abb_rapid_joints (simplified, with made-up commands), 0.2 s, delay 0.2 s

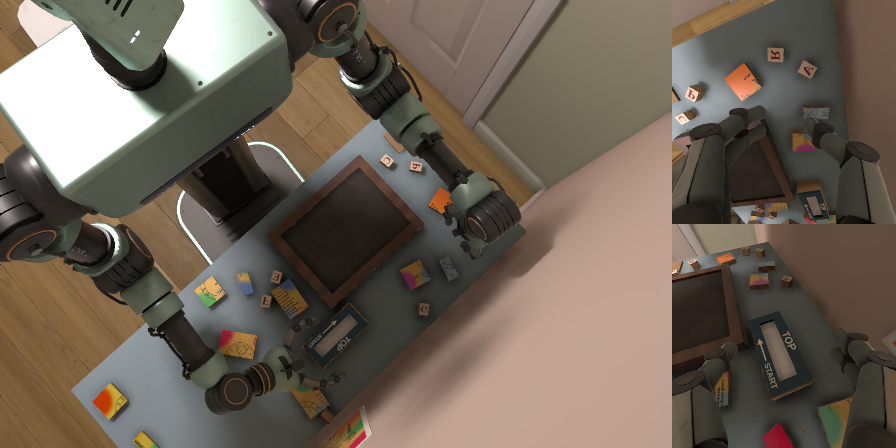R joints 0 0 80 55 -73 0, 458 -50 91, 20 78 -59, 97 -25 0, 105, tips 0 -62 146, 12 60 147, -12 60 147. L joints 6 15 94 16 -103 165, 441 324 122, -6 0 -100, 96 -27 -5, 40, tips 0 29 146, 12 -28 147, -12 -28 146. Torso joints 885. Base. Camera 431 1 1361, -13 10 -99, 61 79 0
T_ROB_R: MoveAbsJ [0.3,-0.4,79.7,54.8,-72.6,0.1], v10, fine, tool0;
T_ROB_R: g_MoveTo 104.9;
T_ROB_R: Set_thumb [0.0,-61.6,145.6];
T_ROB_R: Set_index [11.5,60.4,146.9];
T_ROB_R: Set_middle [-11.5,60.4,146.9];
T_ROB_L: MoveAbsJ [6.3,15.2,94.0,15.6,-103.1,165.3], v10, fine, tool0;
T_ROB_L: g_MoveTo 39.9;
T_ROB_L: Set_thumb [0.0,29.2,145.6];
T_ROB_L: Set_index [11.5,-27.8,146.7];
T_ROB_L: Set_middle [-11.5,-27.7,146.3];
Set_torso [885.4];
Set_base [0.0,0.0,0.0];

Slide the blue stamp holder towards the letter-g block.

T_ROB_R: MoveAbsJ [0.1,-0.3,79.9,55.0,-72.6,0.1], v10, fine, tool0;
T_ROB_R: g_MoveTo 105.5;
T_ROB_R: Set_thumb [0.0,-61.7,145.6];
T_ROB_R: Set_index [11.5,60.3,146.8];
T_ROB_R: Set_middle [-11.5,60.3,146.8];
T_ROB_L: MoveAbsJ [6.1,15.1,94.3,15.4,-103.2,165.4], v10, fine, tool0;
T_ROB_L: g_MoveTo 40.1;
T_ROB_L: Set_thumb [0.0,29.3,145.5];
T_ROB_L: Set_index [11.5,-27.9,146.7];
T_ROB_L: Set_middle [-11.5,-27.8,146.2];
Set_base [10.6,3.3,2.6];
